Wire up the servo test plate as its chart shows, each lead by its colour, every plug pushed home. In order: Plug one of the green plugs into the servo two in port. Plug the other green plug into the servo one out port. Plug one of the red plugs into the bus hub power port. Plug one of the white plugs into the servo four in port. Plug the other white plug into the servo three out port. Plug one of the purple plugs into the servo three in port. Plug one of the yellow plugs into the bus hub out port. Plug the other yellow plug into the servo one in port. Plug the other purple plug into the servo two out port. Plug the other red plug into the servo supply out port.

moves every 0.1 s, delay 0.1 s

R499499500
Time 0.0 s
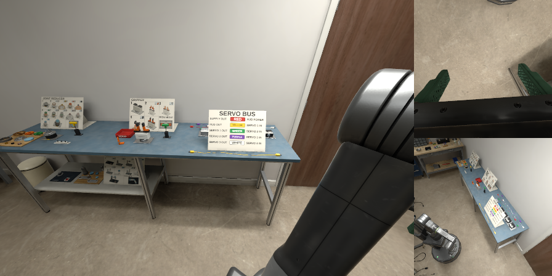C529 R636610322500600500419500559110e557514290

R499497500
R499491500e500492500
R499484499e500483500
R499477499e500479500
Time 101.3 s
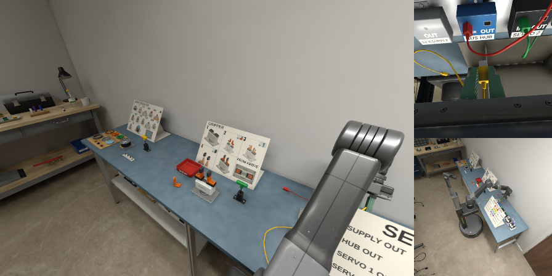C529 R648637340463578450581500441015e598551330

R501531500
R498518500
hold
R498501500
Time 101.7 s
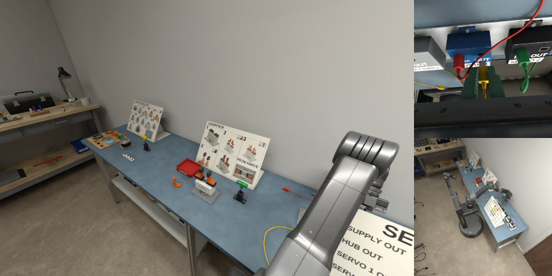C529 R650649340464578450581500441015e601556331

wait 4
R499499499
hold
hold
R499502499
R498505499
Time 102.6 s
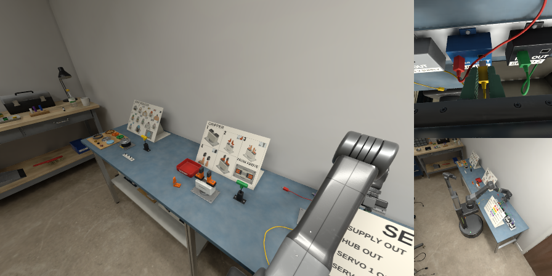C529 R649649340464579450581500441015e601555331

R498505500
R499503500
R499503500
R499503499
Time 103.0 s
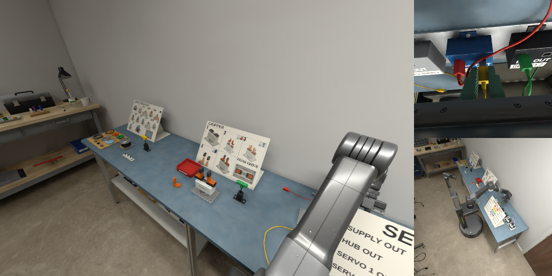C529 R649651340464578450581500441015e601556332

R499504499
R499505499
hold
hold
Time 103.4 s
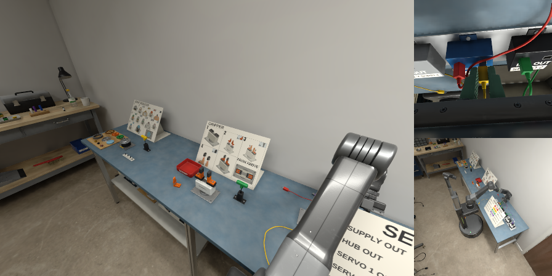C529 R649653340464579450581500441015e602557332

hold
R498507498501501500500
R498511498
R498511498501500499500
R498512498
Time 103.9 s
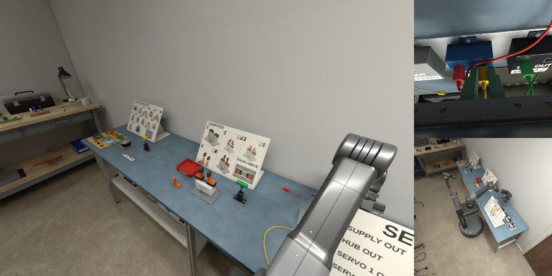C529 R650654340463579451580500441015e603558332

R498509498502500499500
hold
hold
R498504498
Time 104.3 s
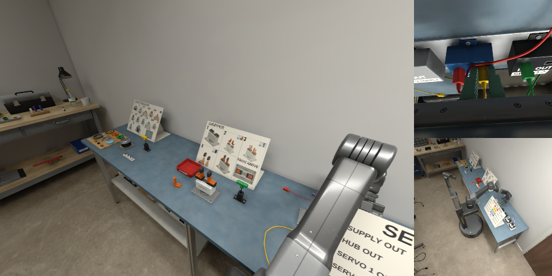C529 R650655340464580451581500441015e603558333

R498500498501500499513
R498499498
hold
hold
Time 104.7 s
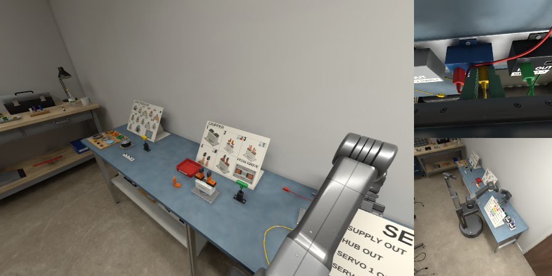C529 R649655340464580452581500441021e602557332

hold
R499499500
hold
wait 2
R499493500
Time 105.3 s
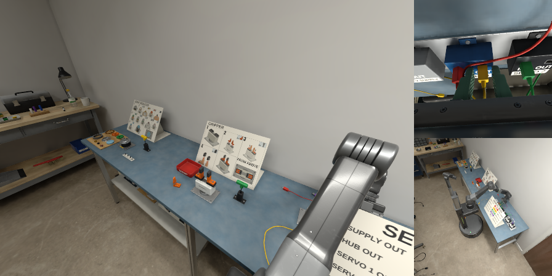C529 R649654339465580452581500441028e602556332

R499487500
R499482499
R499480499
R499480500
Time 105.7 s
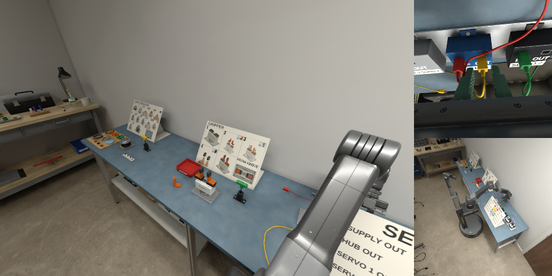C529 R649649339465580452581500441028e600554330

R499480500500499501500
R499478500502494502500
R497477498503487503500
R486475496504475508500
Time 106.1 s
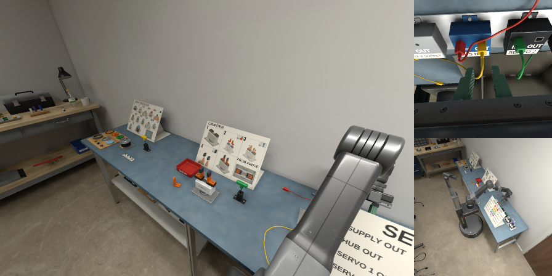C529 R649639339466581451584503446028e598550329

R475475494504466514500
R465478492503463519500
R458483491502464522500
R454490490501465525500
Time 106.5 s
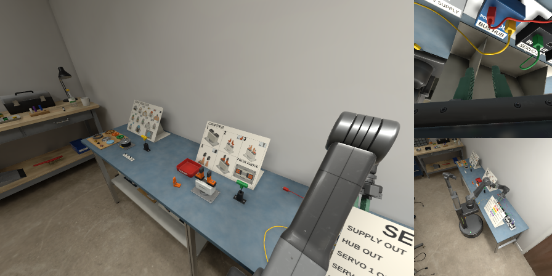C529 R637630337475577441596527495028e587540327

R452496490501466527500
R452502490501467528500
R451506490500468529500
R452510490500469529500
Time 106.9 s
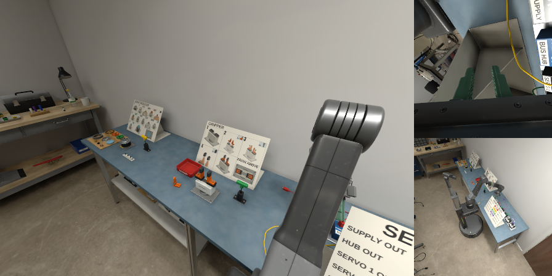C529 R616629332479569430568561541028e575532326

R453512490500470530500
R453513489499471531500
R453514489499471531500
R454515489499471532500
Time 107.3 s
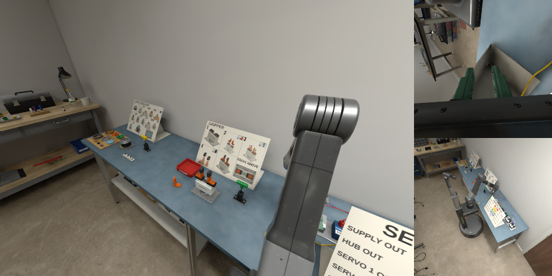C529 R596635328485559421509580559028e565530330

R455515489499471532500
R457515489499471532500
R458515489499472532500
R460515489499472532500
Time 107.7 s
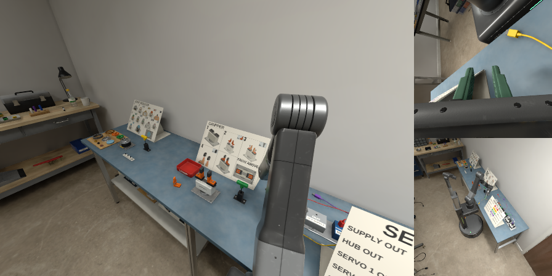C529 R576641324495553415445570546028e553531335

R463514489498471531500
R466514489498471531500
R471514490497471530500
R480512491497473527500
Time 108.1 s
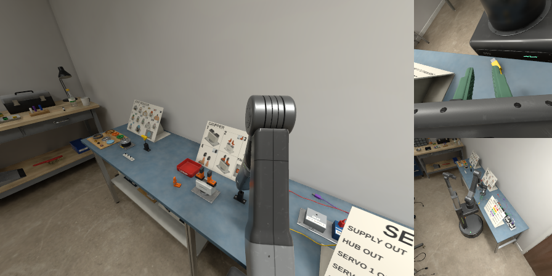C529 R560648319509551414406534510028e539532340

R489510492497476524500
R496507494497483518500
R500503497498489510500
R501501499500495504500
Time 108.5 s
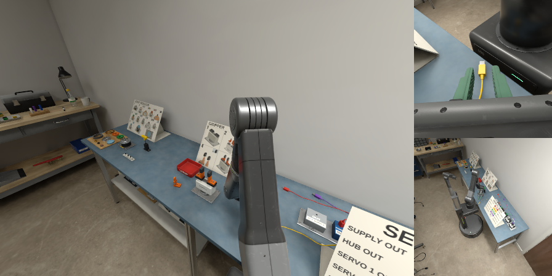C529 R556652317521551417403502477028e530534343

R501500499500499501500
hold
hold
hold
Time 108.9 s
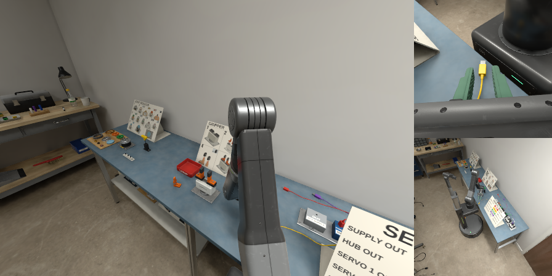C529 R556652317522551417403500475028e529534343

hold
R501500498
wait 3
R504509492500503500500
R507517485500506500500
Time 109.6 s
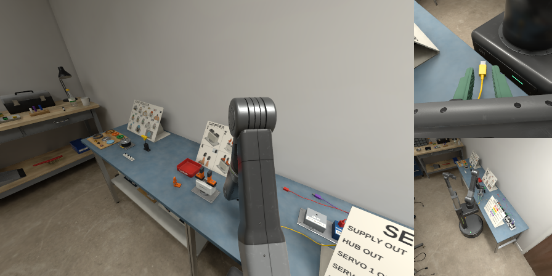C529 R556652316522551417403500475028e529534343

R507518484500506500500
R505516485500505500500
R503514488500503500500
R503512490501502500500
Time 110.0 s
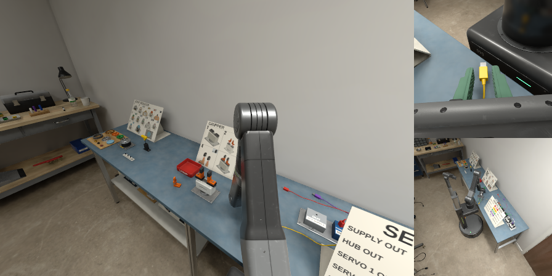C529 R559660310515551415401500483028e534540350

R502508492
R501504495
R500502497
hold
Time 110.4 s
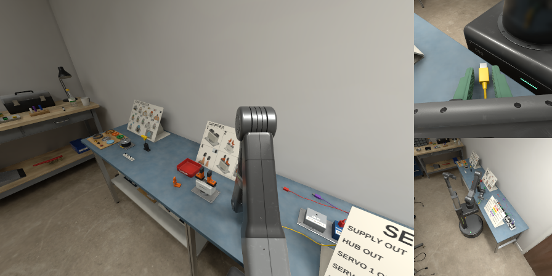C529 R560664307513551415401500485028e536543353

hold
hold
R500500500500500500472
hold
hold
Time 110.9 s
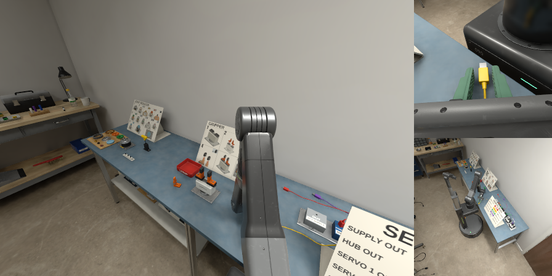C529 R560664307513551415401500485026e536544353

hold
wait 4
R500494501
R500485505500501499500
R503471515502506492500
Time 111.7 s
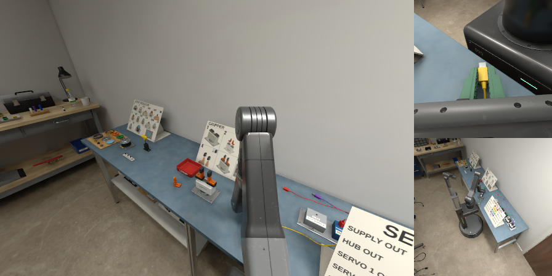C529 R559663307513551415401500485015e536543352

R508458525505511483500
R511454528508517475500
R514456528510523469500
R517460526512526468500
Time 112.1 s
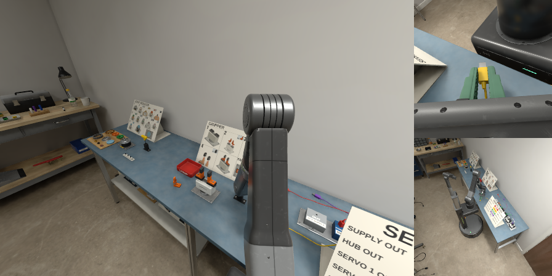C529 R562647317512555417403524502015e538530336

R518464524513527469500
R519468522514528471500
R521471520514529472500
R522473519514530474500
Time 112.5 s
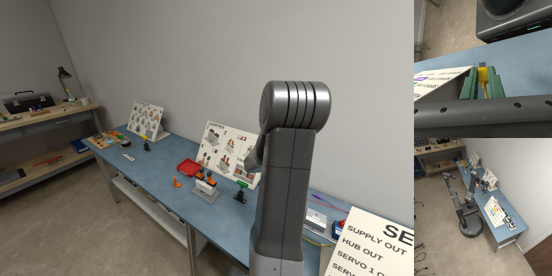C529 R571629330507568427440561551015e542519317

R523475518514531476500
R524476517514532477500
R525478516513533479500
R526479514512534481500
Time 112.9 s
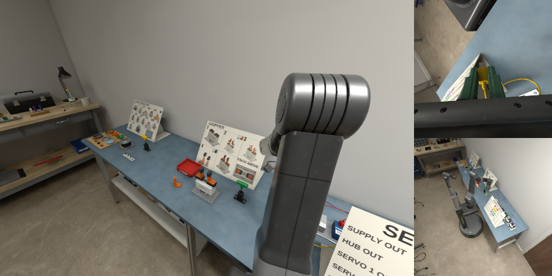C529 R582618338501581441496559581015e545516308

R529481513512536482500
R532483513511537483500
R534485511510537485500
R536488509508538486500
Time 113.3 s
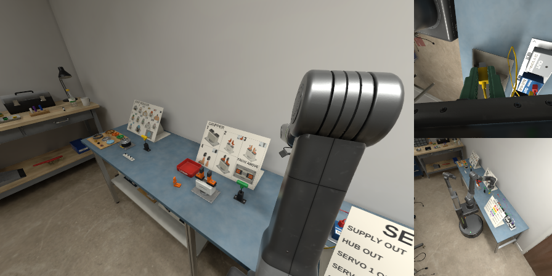C529 R593611343496589455549541577015e548515305

R539491506507540487500
R543495503506540488500
R547497499505541488500
R551501494502541489500
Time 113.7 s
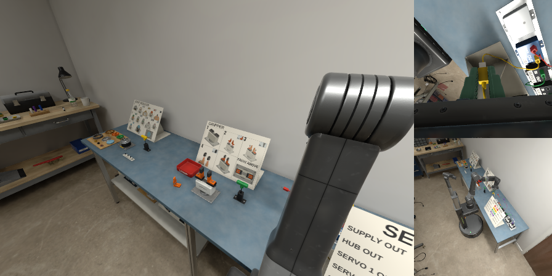C529 R611607346491595469591521536015e555516305

R554503488500541490500
R556505481498537491500
R556506475497532492500
R554508471495524494500
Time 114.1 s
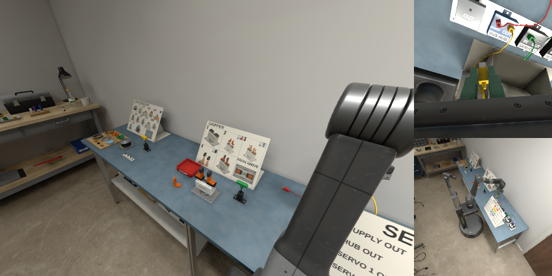C529 R635608342488597477597506476015e569521308

R552511469494517498500
R551514468493511502500
R550518469492506504500
R547524471491504505500
